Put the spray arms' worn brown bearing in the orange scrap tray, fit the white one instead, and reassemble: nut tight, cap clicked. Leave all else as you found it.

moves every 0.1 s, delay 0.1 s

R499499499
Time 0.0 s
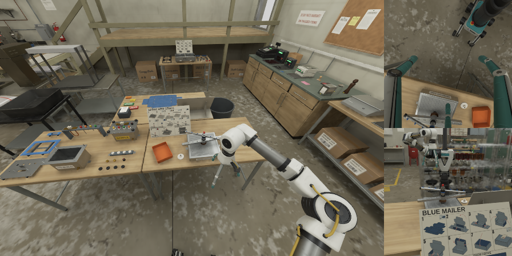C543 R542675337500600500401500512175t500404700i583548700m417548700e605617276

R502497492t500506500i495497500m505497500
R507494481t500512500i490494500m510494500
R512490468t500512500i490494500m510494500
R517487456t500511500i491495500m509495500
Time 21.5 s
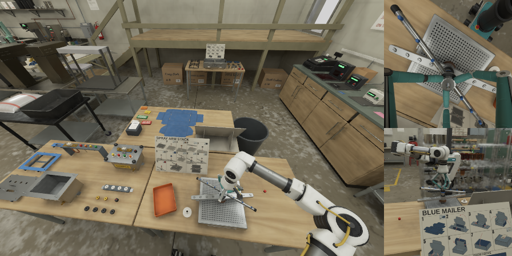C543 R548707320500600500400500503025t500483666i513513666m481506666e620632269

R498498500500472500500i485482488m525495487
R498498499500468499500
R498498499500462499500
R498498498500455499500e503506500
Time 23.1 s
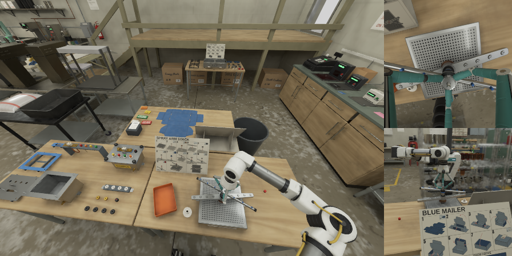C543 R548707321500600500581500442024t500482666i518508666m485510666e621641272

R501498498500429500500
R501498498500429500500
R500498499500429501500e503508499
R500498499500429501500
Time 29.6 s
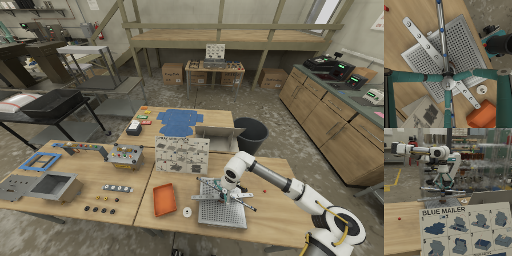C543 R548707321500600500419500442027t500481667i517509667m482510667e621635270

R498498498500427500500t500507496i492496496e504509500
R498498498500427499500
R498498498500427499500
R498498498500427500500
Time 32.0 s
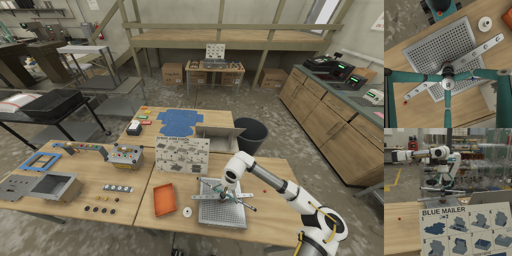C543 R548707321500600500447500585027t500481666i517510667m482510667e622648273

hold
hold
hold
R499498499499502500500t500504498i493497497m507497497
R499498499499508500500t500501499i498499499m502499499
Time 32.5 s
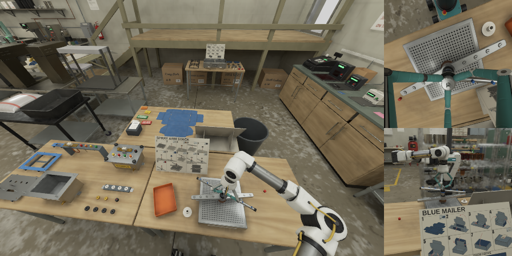C543 R548707321500600500443500582027t500481666i517510667m482510667e622648274

R499499499500527500500t500499500i501500500m499500500
R499499499500547500500t500499500i501501500m499500500e502496497
R499499499500562500500t500498500i501501500m498501500
R499499499500570500500t500498500i501502500m498501500
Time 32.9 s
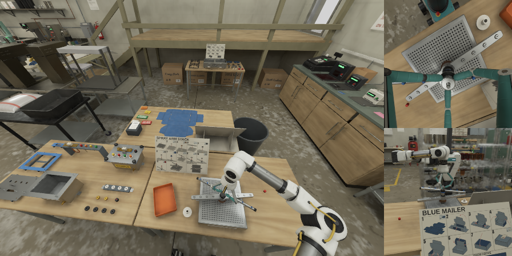C543 R548707321500600500472500596030t500480667i519511667m481511668e622647273

R499498500500573500500t500497500i502502500m498501500e502494496
R499498499500573500500
R499498499500573500500t500498500
R499499499500574500500e502494496
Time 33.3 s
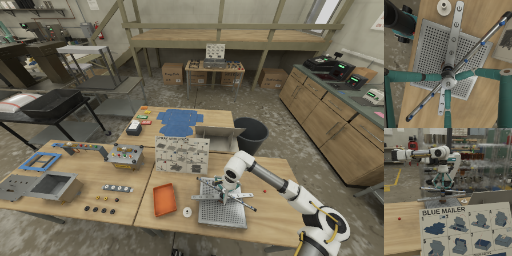C543 R548707321500600500558500581036t500476667i521513667m478512668e622645273

R499500499500574500500t500499501m500501500
R499499499501574500500
R498499499500574500500
R499499499500574500500e501495497
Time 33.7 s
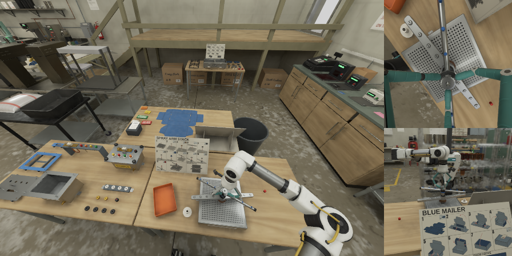C543 R548707321500600500597500523037t500475668i521513667m479513668e622643272

R499499499500574500500
R499498499500573499500
R498498499500573500500e501492496
R498498499500573500500
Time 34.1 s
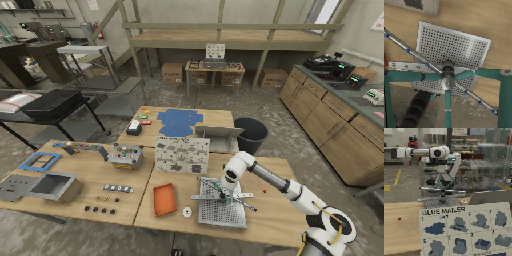C543 R548707321500600500583500445037t500475668i521513667m479513668e621641271

R498499499500574500500
R499499499500574499500
R499500499500574499500e501493497
R499499499500574500500
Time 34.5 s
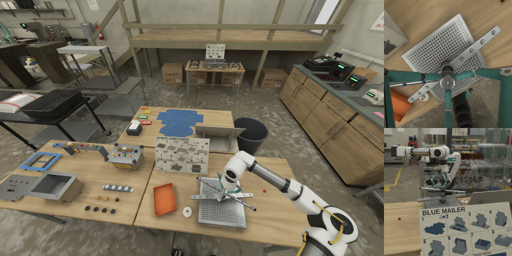C543 R548707321500600500517500401037t500475668i521513667m479513668e621639271

R499498499500574500500
R499498499500574500500e500491496
R499498500500573500500
R498499499500573500500
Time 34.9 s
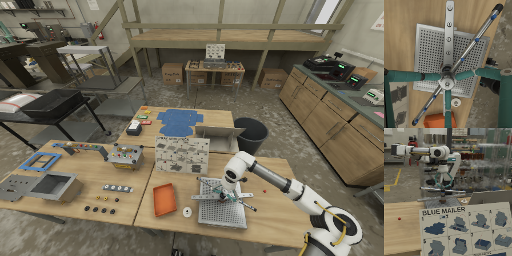C543 R548707321500600500439500420037t500475668i521513667m479513668e621636270

R499499499500573500500
R499499499500574500500e500492496
R499499499500574500500
R498499499500570500500
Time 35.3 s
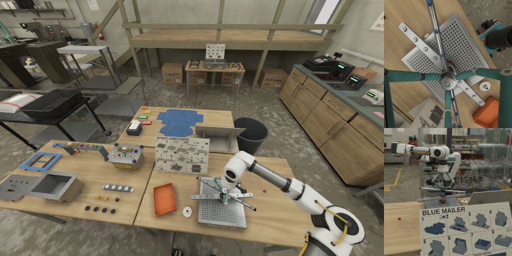C543 R548707321500600500401500489037t500475668i521513667m479513668e621633270

R499499499500551500500
R499499499500529500500
hold
hold
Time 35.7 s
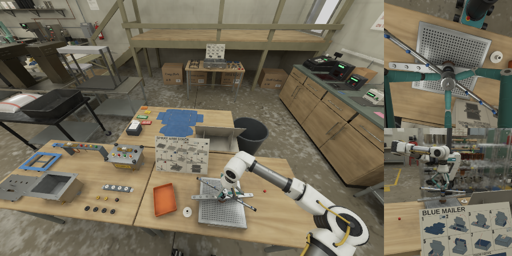C543 R548707321500600500409500543037t500475668i521513667m479513668e620631269

hold
hold
R499499499500499500500t500503500i498498500m502498500
R498499499500498500500t500505500i496497500m504497500
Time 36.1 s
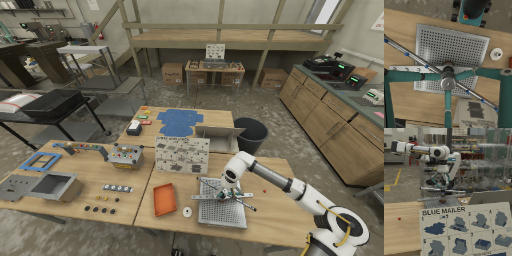C543 R548707321500600500410500543034t500477668i520512667m480512668e620632269

R498499499500494500500t500505500m504497500
R499499499500486500500t500505500i496498500m501500500
R499499499500468500500t500501499i499499499m502500499e500502500
R499499499500450500500t500504498i496497498m506498497
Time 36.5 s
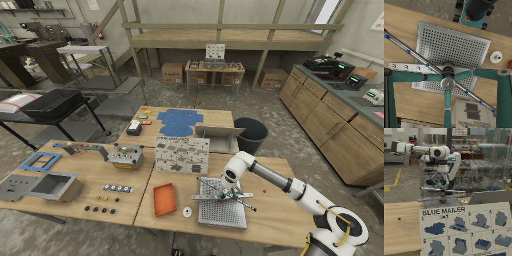C543 R548707321500600500404500530029t500481668i518510668m480511668e620632269

R498498500500437499500t500505497i495496497m509496496
R498498499500431499500t500505497i494497497
R499498499500429500500t500506497i494497497
R498498499500428500500t500506496i493496496m508496496e504509500
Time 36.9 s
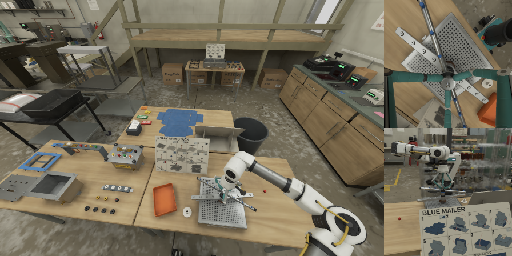C543 R548707321500600500409500459027t500481667i517510667m482510667e620634270

R498498499500427500500t500507496
R498498498501427500500m509496496
R498498498501427500500t500506497
R498498498501427500500e503509500
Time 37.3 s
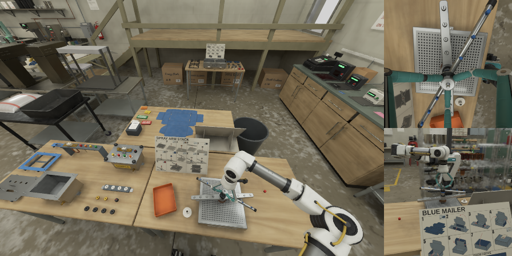C543 R548707321500600500466500406026t500481667i517510666m482509667e621637270

R499498498500427500500
R499498498500427499500
R499498498500427500500
R499498498501427500500e502508500
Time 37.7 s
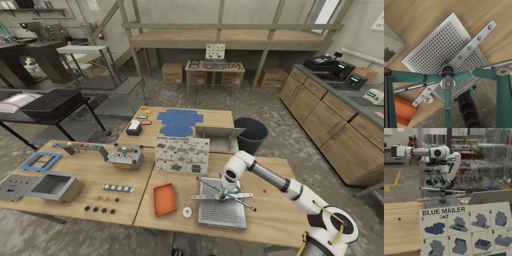C543 R548707321500600499545500411026t500481667i517509666m482509667e621640271

R499498498501427500500
R499498498501427500500
R499498498500427500500e503507499
R499498498500427500500
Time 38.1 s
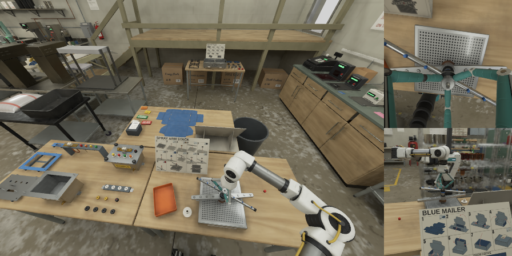C543 R548707321500600500596500471026t500481667i517509666m483509667e621642272

R499498498500427500500
R500498498500427500500
R500498498500427500500e503508499
R500498498501427500500
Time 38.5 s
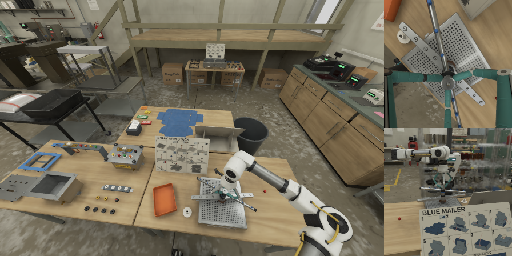C543 R548707321500600499587500549026t500481667i517510666m483510667e621644272

R500498499501427500500
R500498499500428500500e502505499
R499498499500428500500
R499498499500427500500
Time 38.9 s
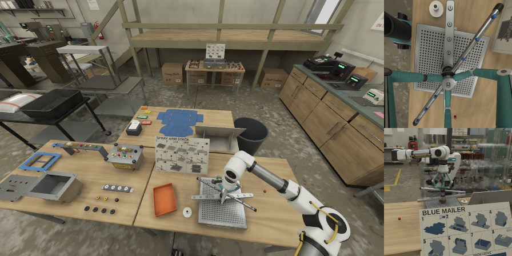C543 R548707321500600500525500597026t500481667i517510666m483510667e622646273

R499498499500427500500
R499498499500431500500e502505499
R499498499500450500500
R499498499500471500500
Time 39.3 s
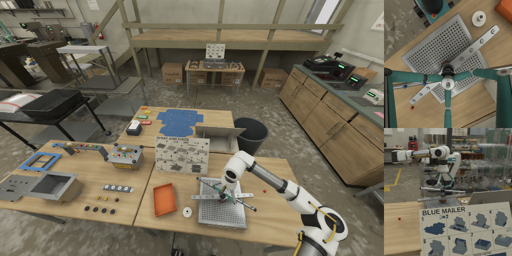C543 R548707321500600500449500586026t500481666i517510666m483510667e622648273

Rt500505498i494496497m506496497
Rt500504498i495497498m505497497
hold
hold
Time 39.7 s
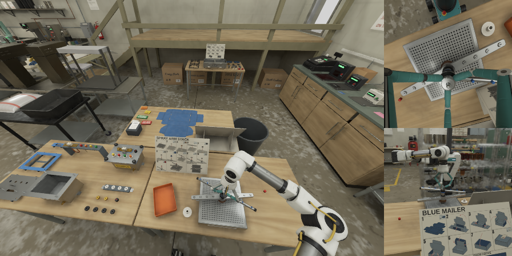C543 R548707321500600500444500583027t500481667i517510667m482510667e622648273

R499498499500502500500t500503499i496498498m504498498
R499498499500507500500t500501500i499499500m502499500
R499498499500526500500t500499500i501500500m499500500
R499499499500547500500i501501500m499500500
R499499499500562500500t500498499i501501499m498500499
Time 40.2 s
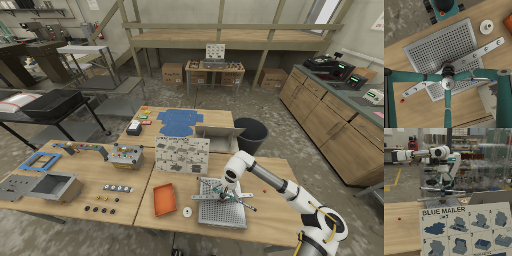C543 R548707321500600500464500593030t500480667i519510667m481510668e622647273

R499499499500570500500t500498500i501502500m498501500e501494497
R499499499500572500500t500497500i502501500
R499499499500573500500
R499499499500574500500m499501500
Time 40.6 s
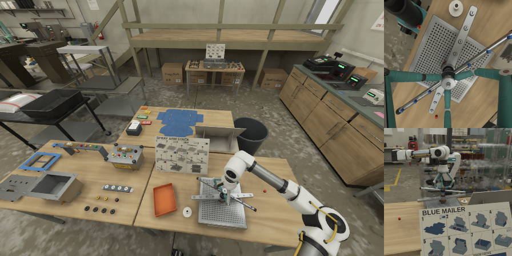C543 R548707321500600500531500595034t500477667i520512667m479511668e622645273

R499499499500574500500t500499500e501495497
R499499499500574500500
R499498499500574500500t500499501
R499498499500574500500e501492496
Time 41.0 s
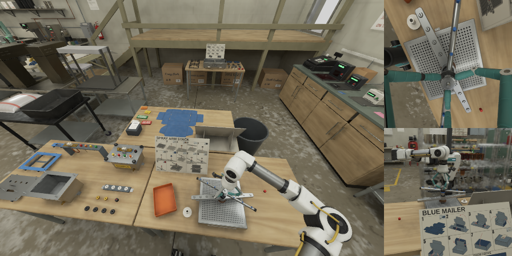C543 R548707321500600500591500542036t500476667i521512667m478512668e622644272

R499499499500574500500
R498499499500573499500
R498499499500573499500
R498499499500573500500
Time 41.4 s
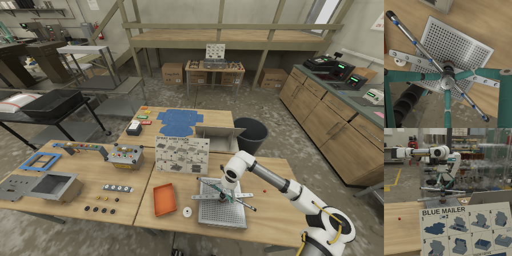C543 R548707321500600500589500454037t500475668i521512667m478512668e621642272

R499498499500574500500
R499498499500574500500e501491496
R499499499500574500500
R499499499500574499500
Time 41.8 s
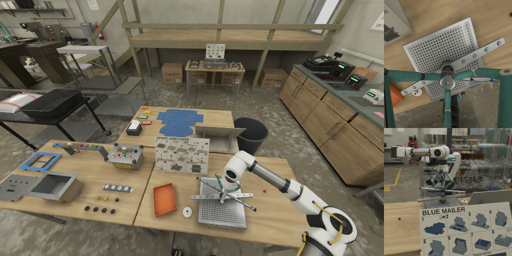C543 R548707321500600500537500407037t500475668i521512667m478512668e621639271

R499499499500574499500
R499499499500574500500e500492496
R499499499500573500500
R498498499500573500500
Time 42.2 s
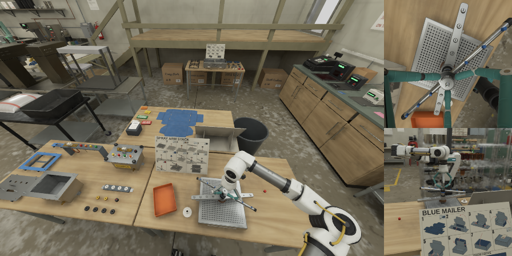C543 R548707321500600500448500415037t500475668i521512667m478512668e621636270

R498499499500573500500
R499499500500574500500e499490496
R499499499500574500500
R499498499500574500500
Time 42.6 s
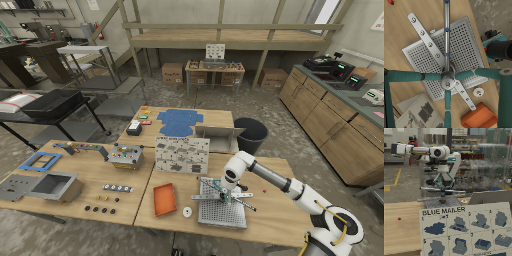C543 R548707321500600500402500479037t500475668i521512667m478512668e621633269

R499498499500570500500
R499499499500551500500
R498499499500529500500
hold
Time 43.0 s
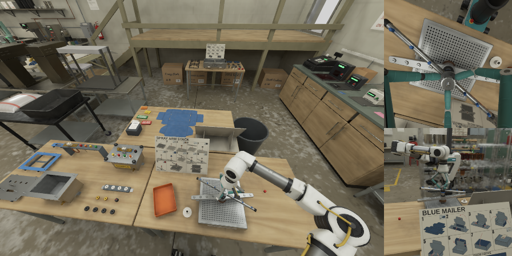C543 R548706321500600500407500538037t500475668i521512667m478512668e620631269

hold
hold
hold
R499499499500499500500t500503500i498499501m503499500
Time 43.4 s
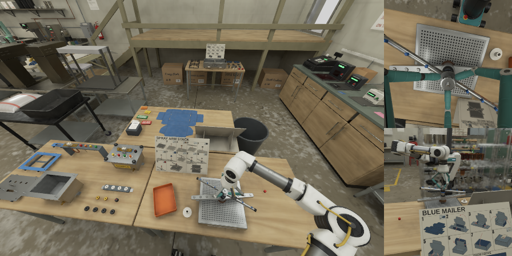C543 R548706321500600500410500543036t500475668i521512667m478512668e620631269

R499499499500497500500t500505500i496498501m505498500
R499499499500494500500t500505500i496498500
R499499499500487500500t500505500i495497500m501500500
R499499499500469500500t500501499i499499499m501499499
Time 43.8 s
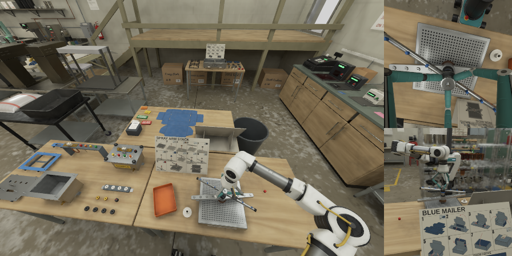C543 R548706321500600500407500538028t500480668i517510668m481511668e620631269

R499498499500450500500t500503498i496498498m505497498e502505500
R499498500500437499500t500505497i494496496m508496496
R499498499500431499500t500505497
R499498499500428500500t500506497i493495496m508497496
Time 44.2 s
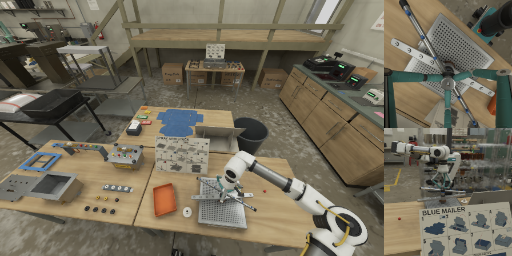C543 R548707321500600500402500478027t500481667i516510667m482510667e620633270

R499498499500427500500m509496496
R499498499500427500500t500507497i492495496e503511501
R498498499501427500500
R498498499501427500500m510496496e503508500
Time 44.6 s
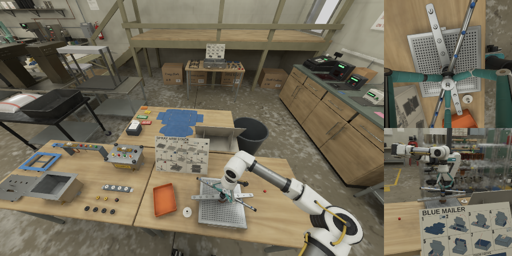C543 R548706320500600500448500414026t500481667i516510667m482510667e621636270

R498498498501427500500
R499498498500427500500
R499498498500427500500e502507500
R499498498500427500500
